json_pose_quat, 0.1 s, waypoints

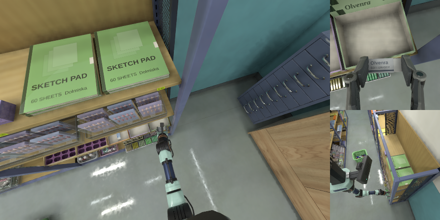R 434 -54 496, 64 -15 -76, -22 -98 0, 54. Base. Camera 253 -18 1355, 34 -12 -93, -32 -95 0
{"arm": {"position": [0.434, -0.054, 0.496], "rotation": [0.040, 0.932, -0.103, 0.345], "gripper": 0.054}, "base": [0.000, 0.000, 0.000]}

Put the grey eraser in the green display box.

{"arm": {"position": [0.494, -0.054, 0.466], "rotation": [0.039, 0.922, -0.096, 0.372], "gripper": 0.045}}
